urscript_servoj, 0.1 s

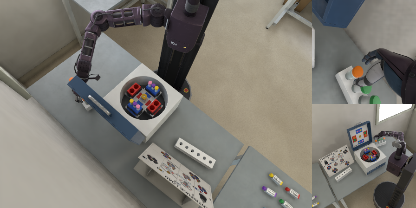R joints 79 68 -95 79 73 -40 26, 563 -412 881, 0 0 -100, 100 -9 0, 53, tips 13 6 105, 20 72 105, 5 72 105, -9 33 56, -18 33 50. Torso joints 647. Base. Camera 891 54 1932, -39 -5 -92, -35 93 10
servoj([1.3839, 1.1789, -1.6546, 1.3770, 1.2715, -0.6959, 0.4542])
rq_move(87)
set_thumb([0.013, 0.006, 0.105])
set_index([0.020, 0.072, 0.105])
set_middle([0.005, 0.072, 0.105])
set_ring([-0.009, 0.033, 0.056])
set_little([-0.018, 0.033, 0.050])
set_torso([0.647])
set_base([0.000, 0.000, 0.0000])

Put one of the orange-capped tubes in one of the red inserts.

servoj([1.3669, 1.1717, -1.6575, 1.3684, 1.2637, -0.6772, 0.4617])
rq_move(103)
set_thumb([0.013, 0.009, 0.104])
set_index([0.020, 0.067, 0.105])
set_middle([0.005, 0.067, 0.105])
